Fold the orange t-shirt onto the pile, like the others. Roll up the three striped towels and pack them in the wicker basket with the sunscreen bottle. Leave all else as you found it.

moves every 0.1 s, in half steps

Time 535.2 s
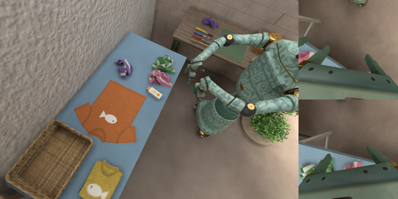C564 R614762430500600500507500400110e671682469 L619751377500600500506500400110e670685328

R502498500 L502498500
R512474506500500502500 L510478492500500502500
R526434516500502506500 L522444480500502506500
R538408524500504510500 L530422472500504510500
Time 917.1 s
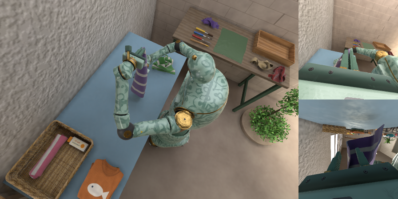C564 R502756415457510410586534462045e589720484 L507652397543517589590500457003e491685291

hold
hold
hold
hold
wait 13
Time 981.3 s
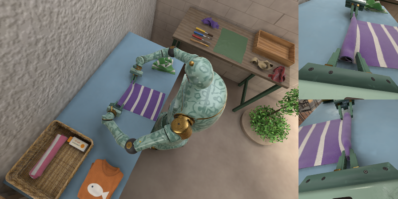C564 R492783421468550420406494533011e577728473 L470783370532550580592506460047e500729278

hold
hold
L500500500500498502490
hold
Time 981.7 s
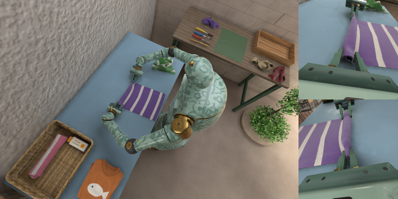C564 R492783421468550420406494533011e577728473 L470783370531550581592506461038e500729278

L502500498500500500500
hold
L500500500500500500490
hold
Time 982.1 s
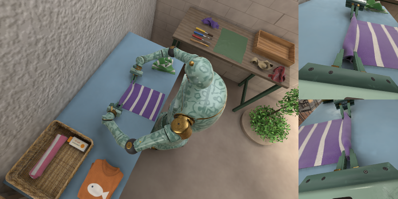C564 R492783421468550420406494533011e577728473 L471783370532550581592506461028e500729278

hold
hold
L500500500500500500490
hold
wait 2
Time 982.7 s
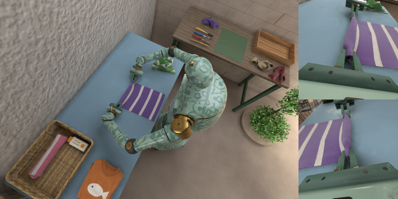C564 R492783421468550420406494533011e577728473 L470783370532550581592506461019e500729278

L500500500500500502491
hold
L502500500500500500500
hold
L500500500500500500494
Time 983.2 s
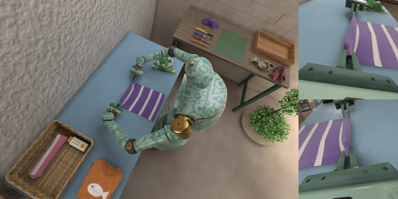C564 R492783421468550420406494533011e577728473 L471783370531550581592506461013e500729278

hold
L500500500500500500495
L500500500500500500495
L500500500500500500495
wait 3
R504484498496500502500 L506484498502500500500
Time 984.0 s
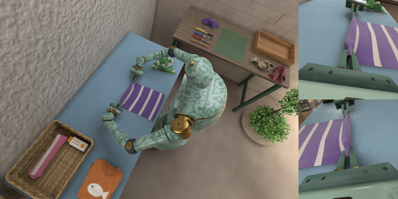C564 R492783421468550420406494533011e577728473 L470783370532550581592506461011e500729278

R508468496492500502500 L510468496506500498500
R510462496490500502500 L510460494508500496500
R510462496490500502500 L512462494508498494500
R512460494486502502500 L516460494512498492500
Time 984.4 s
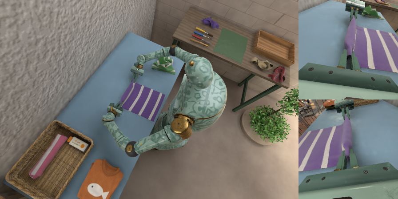C564 R494775420467544417406495534011e580727475 L472776369532545583592505462010e501728273

R518460494482502502500 L520458492516500490500
R520460492482500504500 L522458492518500490500
R518460492482500504500 L520460492516500490500
R518460492480500504500 L520460492516500490500
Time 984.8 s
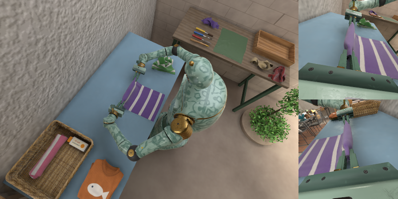C564 R498767419466533412407497536011e586727477 L477767368535532588593503463010e503728268

R520460494480500504500 L522460490516498490500
R522462492482502506500 L524460490518498490500
R524462490480502506500 L526462488520500490500e514502478
R524462490478500506500 L526464488520500490500
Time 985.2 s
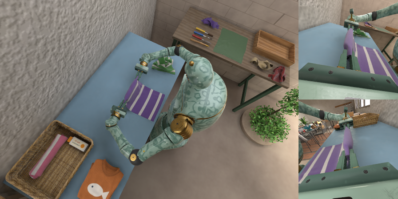C564 R502759417464520409407498537011e592728479 L481759366536520591593501464010e507729262

R524466492478500500500 L522466490516500486500
R516478496476504472500 L516480494498496464500
R506492498474506444500 L506494496480494442500
R500498500472506432500e492482508 L500500498474494432500
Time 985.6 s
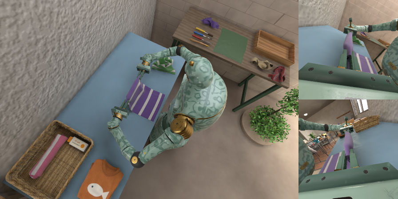C564 R506753416463509407411524538011e595728479 L486754364536509593591476467010e508728259

R500500502472506428500 L498498498472494428500
R500500502472508428500 L500500498470494428500
R502500500472508430500 L500500498470494428500
R502498502472508430500 L500500498472492428500
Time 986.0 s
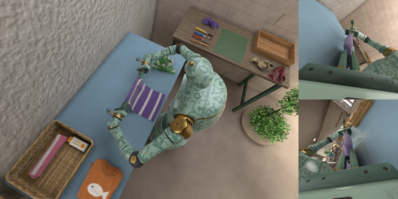C564 R506753416464509407440574530011e593725481 L485754364537509593564425482010e507726260

R502500502472506428500 L500498498472492430500e490480500
R502500500472506428500 L500498498470494430500
R500500500472508430500 L500500498470494430500
R500500502472508428500e492480506 L500500498472494428500
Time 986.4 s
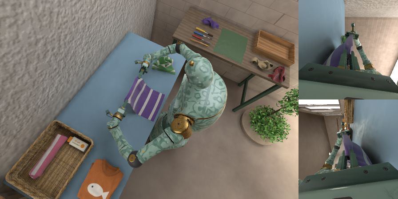C564 R506754416464508407491599513010e592722481 L485754364536509593516401503009e505722260

R502498502472508428500 L500498498472494428500
R502498502472506428500 L500498500470494428500
R502498502472506430500 L502500498470494430500
R500500502474508430500 L500500498472492428500
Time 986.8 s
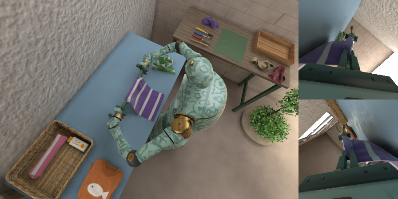C564 R506753416464508407544589491010e590718482 L485754364537509593462411524009e503719260

R500500500474508430500 L500498498472492430500
R502498500472506428500 L500498498470494430500e488478504
R502498502472506428500 L500500498470494428500
R502498502472508430500e490478504 L500500498472494428500
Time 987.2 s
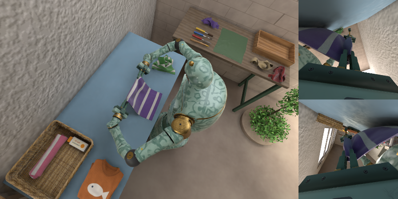C564 R506754416464509407583549472010e588715483 L485754364536509593421451536009e501715261

R502498500472508430500 L502498498472494430500
R502500500472506428500 L502498498472494430500
R502500502472506428500 L500498500472494428500
R502498502472506428500 L500498500470494428500
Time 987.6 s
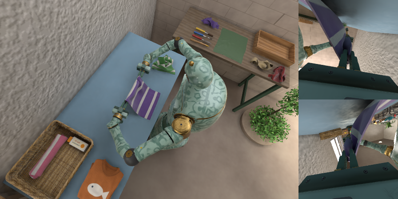C564 R506754416463509407592492463009e586711483 L485754364536508593407507536009e500712262

R502498500472506430500 L500500498470494430500
R502500500472506430500 L502500498472494430500e490478510
R500500500472506428500 L500498498472494428500
R500498500472506428500 L500498500470494428500
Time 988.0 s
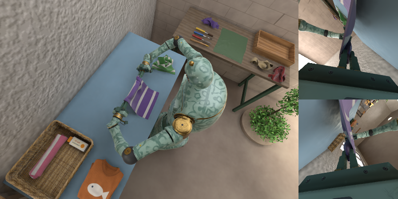C564 R506754416464508407571438466009e584708483 L485754364536508593425561524009e498708264

R502500500472508428500e484478498 L500500498470494428500
R502498500472508428500 L500500498472494430500
R502498500472506428500 L502498500472492430500
R502500500472506430500e490490498 L502498500472492428500
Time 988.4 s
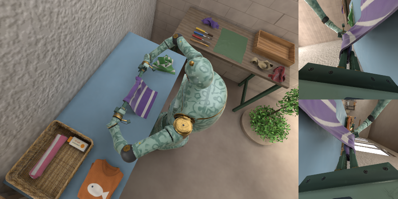C564 R506754416464509407525405481009e580703483 L485754364536509593468595504009e496704266

R500498500472506430500e496496500 L500498498472494428500e496488506
R502498500472506430500e500500500 L500498498472494430500e498496504
R502498500472508430500 L502500500472494430500e498498502
R502500502472508430500 L502500500472494430500
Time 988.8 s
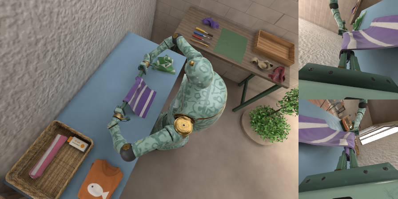C564 R506753416464509407478402499009e580702483 L485754364536508593515598485009e495702267

R500500500472506430500 L500500500472494430500
R500498500472506430500 L500498500472494430500
R502498500474506434500 L500498498474494434500
R502498500484504458500 L502498498484496460500
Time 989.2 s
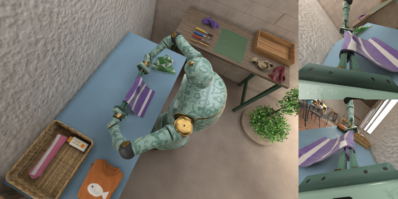C564 R506754416464509407428433521009e576698482 L485754364536508593567567468009e494699270

L502500500494498486500
R502500500498500498500
hold
L500498498
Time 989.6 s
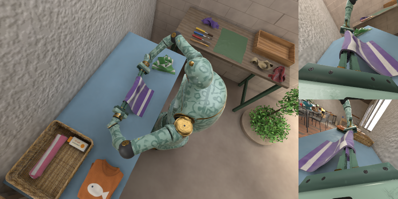C564 R506753416464509407425439524009e576698481 L485754364536509593571562467009e493698270

hold
hold
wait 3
R494516502504500494500 L494516502494500498500
R486532504508500490500 L486532504488500498500
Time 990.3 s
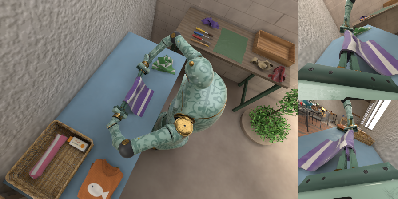C564 R505756416464512407423440522009e575698481 L484756365536511593571561465009e493699271

R482538506508502490500 L480538504486498498500
R482538504508502490500 L482538502484498498500
R484538504510502488500 L484538502486498498500
R484538506510502488500 L482538504486498498500
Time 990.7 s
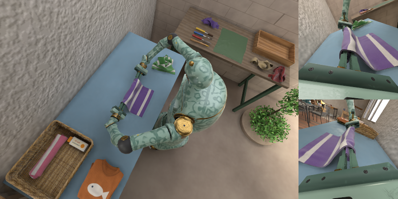C564 R501765417464520409419445519009e569700478 L480765365535520591573556460009e492701276

R484538506512502488500 L484538506482500500500
R486538506514502488500 L486538504480498502500
R486536506516502488500 L486536504480498502500
R486536506516502488500 L486538504480498500500
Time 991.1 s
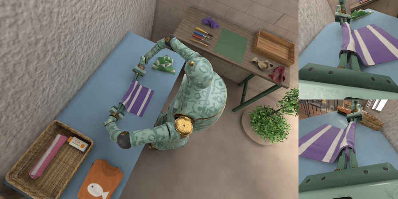C564 R497773419465533412415450515009e564701474 L477774367534533588573550453009e490701282

R488538508516502488500 L486538506480498502500
R490538506514502490500 L488536504484498502500
R494522502 L492520502490498502500
hold
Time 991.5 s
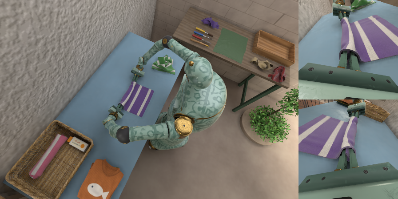C564 R495780419466541415412454513009e559701470 L474780368533541585573546450009e489701289

hold
R502498500502500498500 L502500498
hold
hold
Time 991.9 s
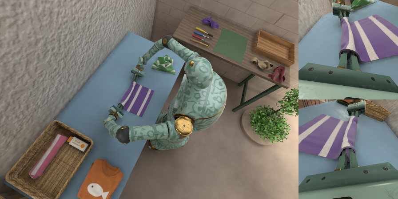C564 R495780419466542416412454512009e559700470 L474780367533541585573546450009e489701289

hold
hold
R502498500500500500510
R502498500500500500507
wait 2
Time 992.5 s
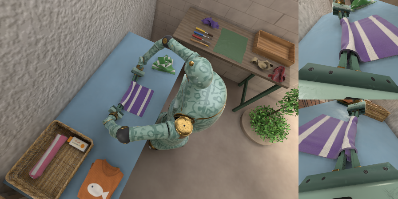C564 R495779419466542416412454512016e559700470 L474780367532541585573546450009e489701289

R500500500
hold
R504496506500498502500
R506490514502496506500
R508486522504496508500
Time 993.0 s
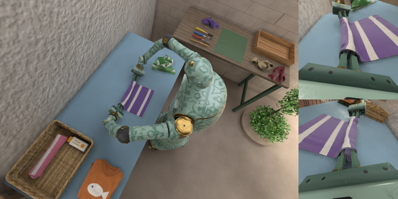C564 R496778421467542415413451510016e559699471 L474780367533541585573546450009e489701289

R510486524506494508500
R510488522504494510500
R510488520504494510500
R508482518504494514500
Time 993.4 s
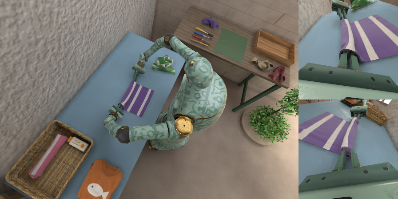C564 R498776427467542416417444505016e562697473 L474780367533541585573546450009e489701289

R506474510506492518500
R502468506508490522500e522490516
R502468504508488524500e528494518
R504468506508488524500
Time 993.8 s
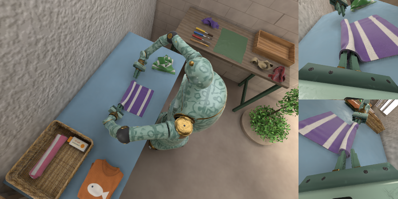C564 R498769428466542416428431495016e567695477 L474780367533541585573546450009e489701289

R504468504508488522500
R502466504508488522500
R502468504508488524500
R502476502512482536504
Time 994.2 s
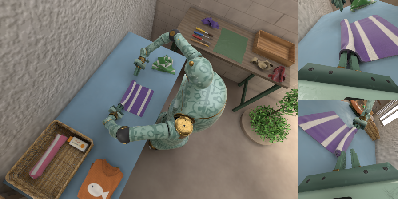C564 R499762429467541415444419483018e571692479 L474780367533541585573546450009e489701289

R502488502520472556500e528524514
R502496500526466570504e528534514
R500500502530464576500
R500500500530464576504
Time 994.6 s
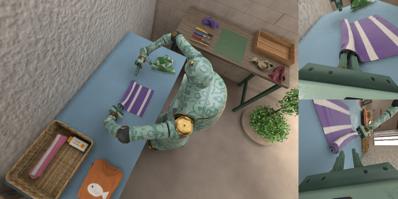C564 R499762429467541415499410457028e576697481 L474780367532541585573546450009e489701289

R500498498530464574500
R502498500530464574504
R502498500530464576500
R502500500530464576504
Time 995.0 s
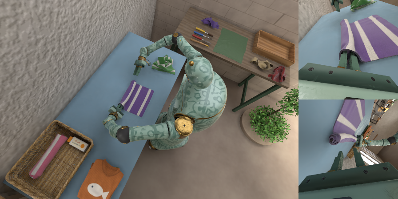C564 R499762430467541415559439447036e579701483 L474780367532541585573546450009e489701289

R500500498528464574500
R500498498528464576504
R500498500530464576500
R502498500530464576504
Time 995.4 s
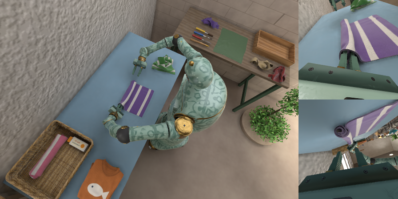C564 R499761429467541415592496462044e581706483 L474780367533541585573546450009e489701289

R502498500530464576500
R502500500530464576504
R500500498530462576500
R500500498532462578504
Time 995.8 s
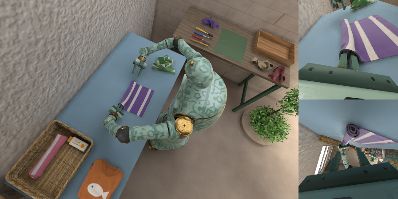C564 R499762429467541415583555494052e583710483 L474780367532541585573546450009e489701289

R500498500530462580500
R502498500530462578504e506510500
R502500500530464578500
R500498500530462580504
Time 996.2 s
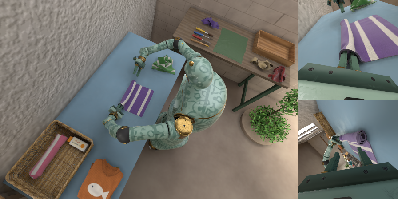C564 R499762430467540415533590530060e585713483 L474780367532541585573546450009e489701289

R500500498532462580500
R500500498532462580504
R502498500530462578500
R502498500530462578504
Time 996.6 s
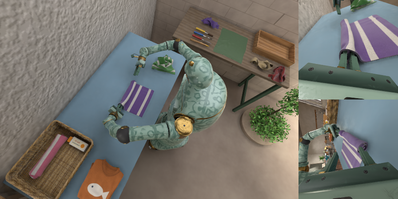C564 R499761429467541415475583550064e586716482 L474780367532541585573546450009e489701289

R500500500530462578500e502506498
R500498498530462578504
R500498498532462580500
R498508494528468566500
